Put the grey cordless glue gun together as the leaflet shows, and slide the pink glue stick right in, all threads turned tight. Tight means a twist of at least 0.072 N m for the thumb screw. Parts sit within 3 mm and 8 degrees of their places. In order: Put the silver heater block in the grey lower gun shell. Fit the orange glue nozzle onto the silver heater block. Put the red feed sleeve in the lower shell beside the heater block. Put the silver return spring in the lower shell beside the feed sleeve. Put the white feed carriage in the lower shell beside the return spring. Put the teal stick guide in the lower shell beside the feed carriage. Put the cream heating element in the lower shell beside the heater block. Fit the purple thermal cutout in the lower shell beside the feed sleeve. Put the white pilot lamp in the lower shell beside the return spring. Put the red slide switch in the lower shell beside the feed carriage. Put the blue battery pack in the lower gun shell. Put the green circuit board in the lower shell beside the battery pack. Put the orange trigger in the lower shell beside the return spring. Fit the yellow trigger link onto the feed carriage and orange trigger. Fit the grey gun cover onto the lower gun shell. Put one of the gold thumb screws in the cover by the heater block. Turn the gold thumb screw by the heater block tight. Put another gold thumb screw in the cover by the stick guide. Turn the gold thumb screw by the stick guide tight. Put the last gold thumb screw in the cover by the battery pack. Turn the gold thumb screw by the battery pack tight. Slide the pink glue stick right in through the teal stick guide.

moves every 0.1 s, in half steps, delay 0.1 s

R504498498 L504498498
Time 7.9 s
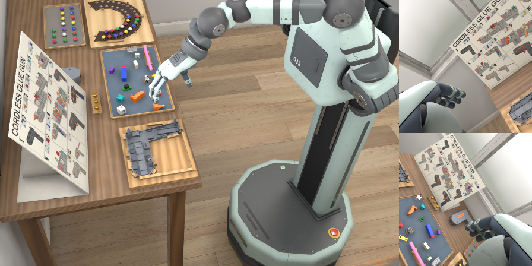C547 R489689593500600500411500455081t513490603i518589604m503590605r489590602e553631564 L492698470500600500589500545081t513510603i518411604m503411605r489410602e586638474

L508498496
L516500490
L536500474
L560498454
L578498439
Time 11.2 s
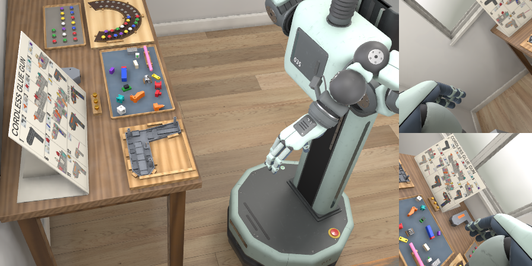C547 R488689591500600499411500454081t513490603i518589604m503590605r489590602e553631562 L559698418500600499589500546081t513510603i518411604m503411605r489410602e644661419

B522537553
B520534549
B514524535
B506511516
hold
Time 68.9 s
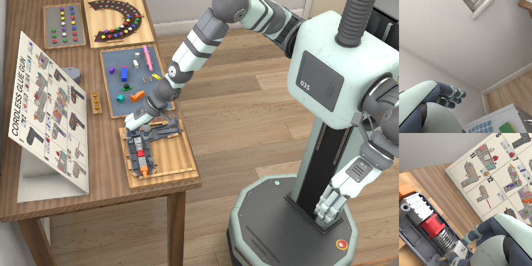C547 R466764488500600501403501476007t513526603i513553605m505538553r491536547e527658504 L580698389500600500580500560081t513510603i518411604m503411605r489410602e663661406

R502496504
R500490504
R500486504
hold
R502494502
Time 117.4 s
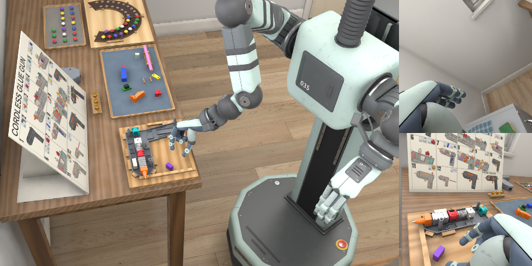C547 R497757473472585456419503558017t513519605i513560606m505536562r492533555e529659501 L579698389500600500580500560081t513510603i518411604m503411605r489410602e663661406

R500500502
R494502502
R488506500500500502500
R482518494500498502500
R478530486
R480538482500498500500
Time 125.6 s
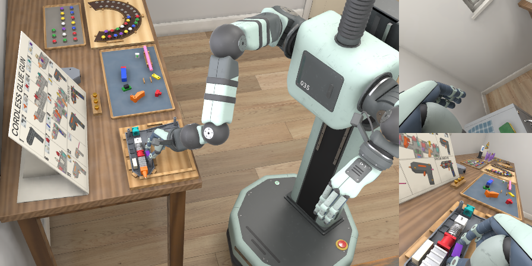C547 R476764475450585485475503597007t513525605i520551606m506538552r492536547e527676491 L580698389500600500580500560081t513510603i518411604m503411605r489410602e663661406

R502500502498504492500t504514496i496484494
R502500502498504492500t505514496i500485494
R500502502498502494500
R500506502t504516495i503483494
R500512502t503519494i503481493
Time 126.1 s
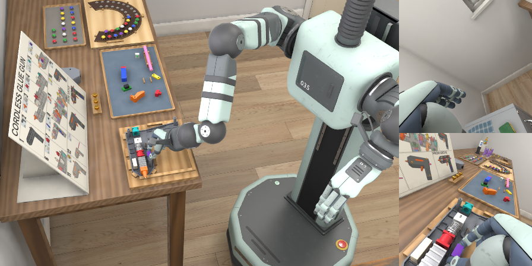C547 R476764475454588485477505597007t514525605i513552605m506538553r492536547e526676492 L580698389500600500580500560081t513510603i518411604m503411605r489410602e663661406

R498516502t503522492i504478491
R498514500t502524491i505475489
Rt502526489i505474487
R498512500t502526489
Rt502525489i505475488
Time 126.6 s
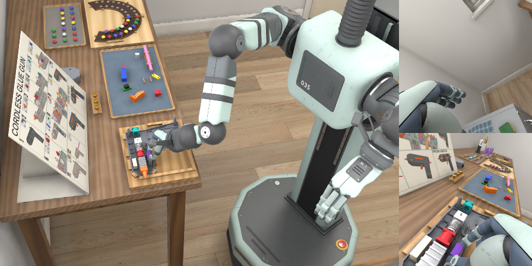C547 R476766475454587485477505597007t515525605i513551605m506538553r492536547e526677492 L580698390500600500580500560081t513510603i518411604m503411605r489410602e663661406

hold
hold
R500508502
R500506502500502498500
R502498502t503527489i505475488
R502490502
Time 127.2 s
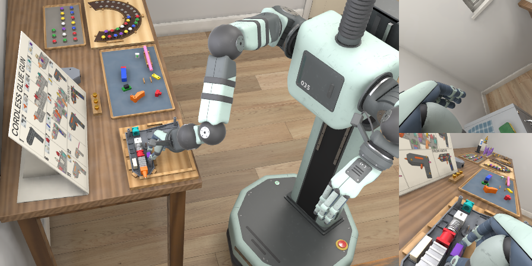C547 R476766475454588485478505597007t515525604i513551605m506538553r492536547e525677492 L580699389500600500580500560081t513510603i518411604m503411605r489410602e663661406

R500488502
R500488502
Rt502523491i505477490
Rt501521493i504480492
Rt499513496i502487495m500500499
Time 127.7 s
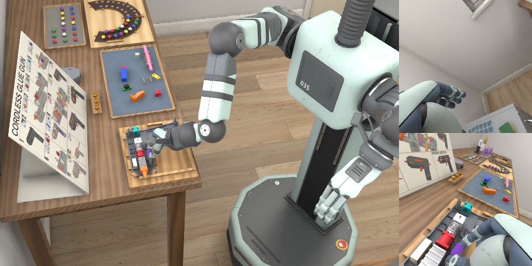C547 R476764475454588485478505597007t516525604i513551605m506538553r492536547e526676493 L580698389500600500580500560081t513510603i518411604m503411605r489410602e663661406

Rt499512497i502487496
Ri502487496
Ri502486495
hold
R502500502
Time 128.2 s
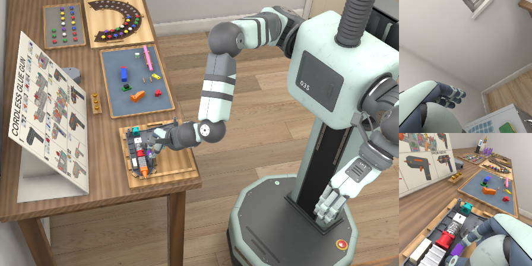C547 R476764475455588485478505597008t516524605i513551606m506538552r492536547e526676493 L579698389500600500580500560081t513510603i518411604m503411605r489410602e663661406

hold
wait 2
R502500502500496504500
R502500504502492508500
R500500504504488510500
R500500506504488512500t498513496i502487495m500500501
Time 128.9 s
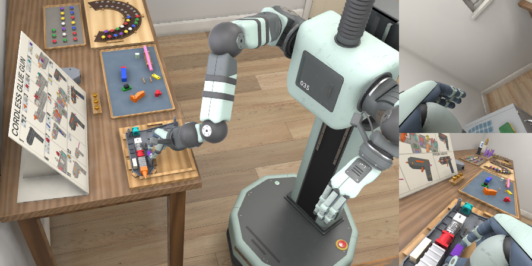C547 R477764475453587484475504597008t516524605i513551605m506538552r492536547e526676492 L579698389500600500580500560081t513510603i518411604m503411605r489410602e663661406

R500506506502492510500
R502512504
R500516502t500515496i502486495
R500514502t501517495i503485494
R502514504t501519494i503483493
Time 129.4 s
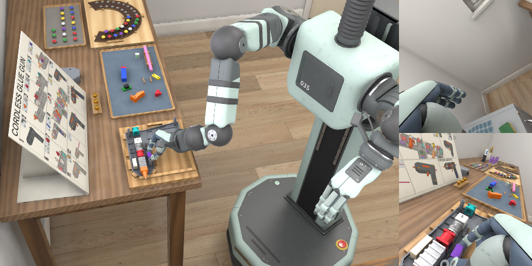C547 R476766475448584483470500595008t514524605i513551605m506538553r492536547e527677491 L580698389500600500580500560081t513510603i518411604m503411605r489410602e663661406

R502514504t501522492i504480491
Rt501526490i504477489
Rt501529488i505474487
Rt501532485i506472485
Rt501535483i506469482
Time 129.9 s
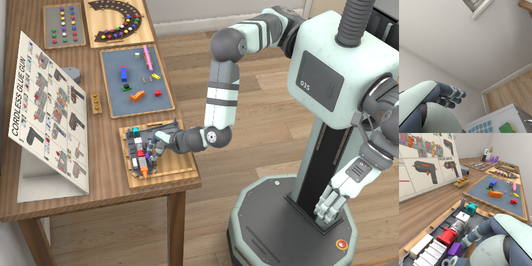C547 R476767475448583483470500595007t516524605i514550605m506538553r492536547e527678490 L580699389500600500580500560081t513510603i518411604m503411605r489410602e663661406

hold
R502506502t501534484
R502504502t501533485i506471484
R502496502t500531486i505472485
R500486502t500529487i505474486
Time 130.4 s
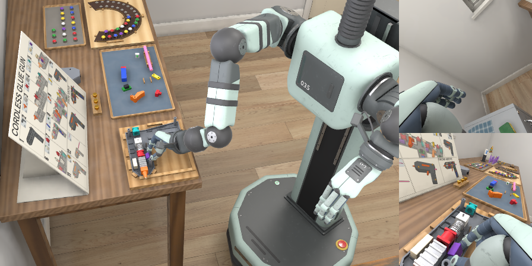C547 R476767475448584483470500595007t516524605i514550605m506538553r492536547e527678490 L580699389500600500580500560081t513510603i518411604m503411605r489410602e663661406

R500480502t501528488i505475487
R500480502t501520493i503482492m500500499
R502486502t501512496i502489496
hold
Ri502488496
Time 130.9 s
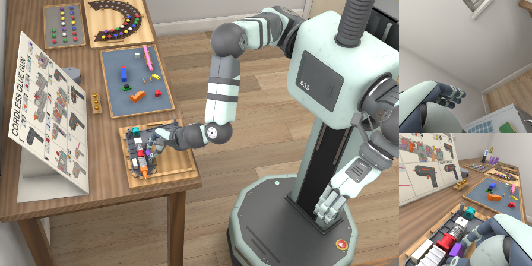C547 R476763475448584483470500595008t514524605i513551605m506538552r492536547e527675491 L580698389500600500580500560081t513510603i518411604m503411605r489410602e663661406

Rt501516496i502485495
Rt501517495i502484494m500500501
R500498504498500504500i503483494
R502500504496502510500
R504502504496504518500
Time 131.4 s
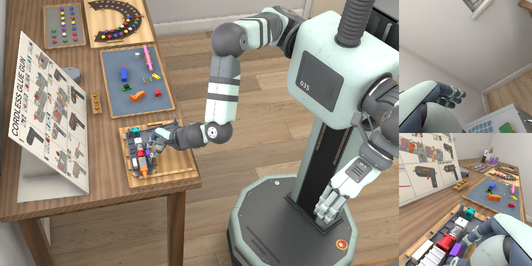C547 R476763475448583483470501595008t514524605i513551605m506537552r492536547e528675491 L579699389500600500580500560081t513510603i518411604m503411605r489410602e663661406

R504504502494506528500
R504504502490506534500
R504504504490506538500
R504502504492506532500
R504502502494504522500
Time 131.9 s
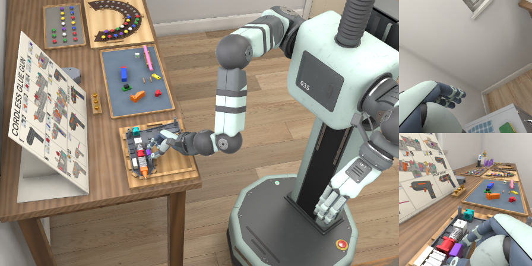C547 R476764475428566481474500597008t514524605i513551605m506538553r492536547e531682486 L580699389500600500580500560081t513510603i518411604m503411605r489410602e663661406

R502500502496502512500e514514488
R500500504498500506500
hold
hold
Rt502516496i503484494
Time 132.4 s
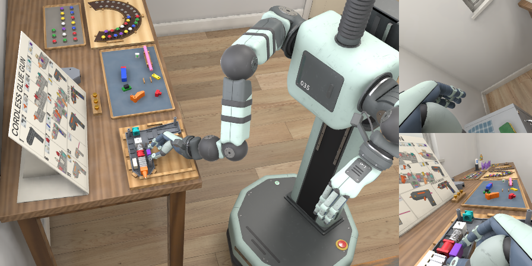C547 R476764475420557480476500597008t514524605i513551605m506538553r492536547e534685483 L580698389500600500580500560081t513510603i518411604m503411605r489410602e663661406

R502498502
hold
hold
R500498504t502515495i501485494
Rt502514496
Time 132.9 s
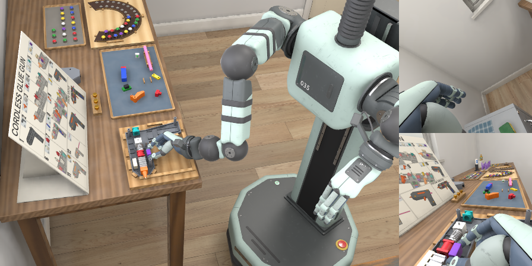C547 R476763475420557480476500597008t514524605i515551606m506538553r492536547e534685483 L580699389500600500580500560081t513510603i518411604m503411605r489410602e663661406

Rt502513496i500486495
hold
R500500502500502500500t501514496
hold
R500502502500504502500
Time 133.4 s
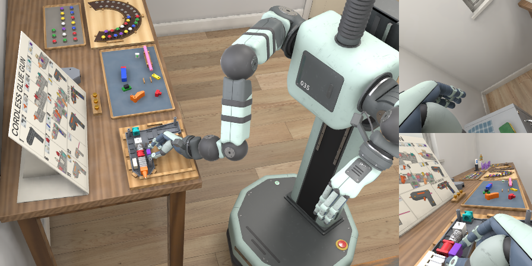C547 R476763475420557480476500597008t516524605i513551605m506538553r492536547e534685483 L580698389500600500580500560081t513510603i518411604m503411605r489410602e663661406

R502510502500504502500
R502518502500504502500
R502520504
R500520504500502500500
R500514502
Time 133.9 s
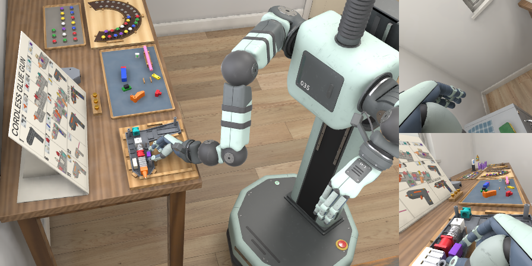C547 R476767475419556483479499598008t516524605i513551605m506538553r492536547e535690482 L580699389500600500580500560081t513510603i518411604m503411605r489410602e663661406

R502510502
Rt500517495i503484494
Rt500520493i503481492
Rt501523492i504479491
Rt501526490i505476489
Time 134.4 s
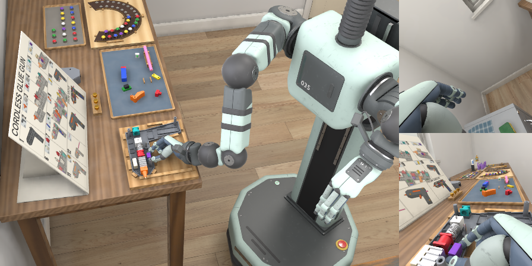C547 R476767475418555484480499598008t516524605i513551605m506538553r492536547e535691482 L580698389500600500580500560081t513510603i518411604m503411605r489410602e663661406

R500510502t501530487i506472485
R500514502
R502520502
R502524502
R502528502i505474487
R498500502500500498500t499528488i504475488
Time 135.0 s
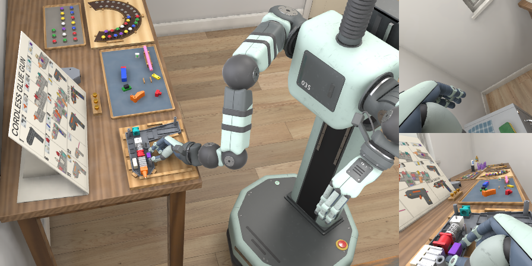C547 R476768475418554484480499598007t517524605i514550605m506538553r492536547e535692482 L580698389500600500580500560081t513510603i518411604m503411605r489410602e663661406

R498500502500500496500
R498502502
hold
hold
hold
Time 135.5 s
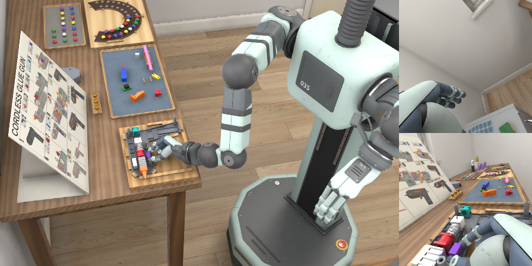C547 R476767475418555484479499598007t515525605i514551605m506538553r492536547e535691482 L579699389500600500580500560081t513510603i518411604m503411605r489410602e663661406

R502504502500500498500t501525490i504476488
R502508504t501524490i504477489
R502514504t501524491
R502518502
R502522502t501527489i505476488
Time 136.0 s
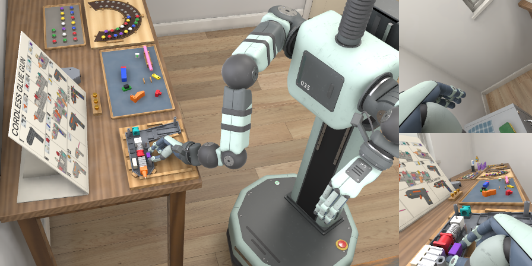C547 R476768475418555484480498598007t516524605i513550605m506538553r492536547e535692482 L580698389500600500580500560081t513510603i518411604m503411605r489410602e663661406

R502526502t501528488i505475487
R502532502t500529487i505475487
R502536500t500531486i505474486
R502540500498500492500t500533485i505472485
R496502502500500500500t500534484i505471484
